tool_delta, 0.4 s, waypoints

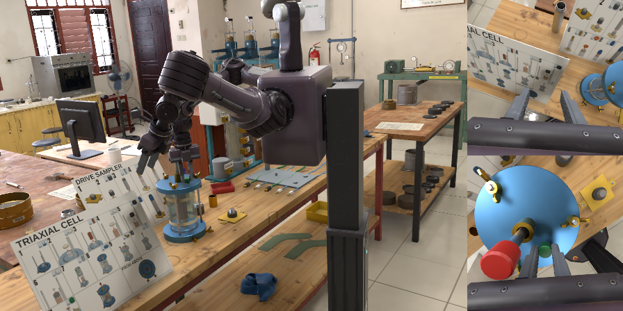R -216 519 1505, 0 100 0, 94 0 34, 21. L -300 384 1246, -46 87 19, 38 0 93, 50. Base. Camera 759, -2 28 96, 100 8 0

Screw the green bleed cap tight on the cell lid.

R501501501499500434515 L500501500500500500500 B500500500
